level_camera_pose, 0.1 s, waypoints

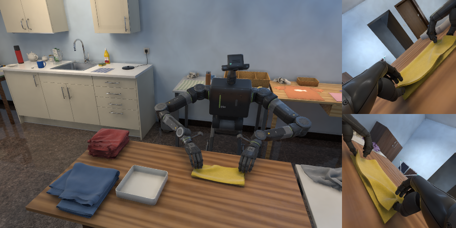R 142 810 1039, 17 87 -47, 29 -50 -82, 21, tips 15 28 125, 21 64 126, 4 65 126, -12 64 121, -28 66 109. L 376 808 999, -29 87 -40, 52 50 70, 16, tips 15 -31 125, 21 -62 126, 4 -63 125, -13 -61 121, -28 -63 109. Base. Camera 843, -1 42 91, 100 2 0
R535702510517587453529450418021t500500500i500500500m500500500r500500500l500500500 L594702500471587460552550570016t500500500i500500500m500500500r500500500l500500500 B500500500

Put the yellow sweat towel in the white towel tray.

R534702511517587454529451418028t500495500i500506500m500506500r500507500l500507500 L596702501471587460552549570022t500505500i500495500m500496500r500493500l501493500
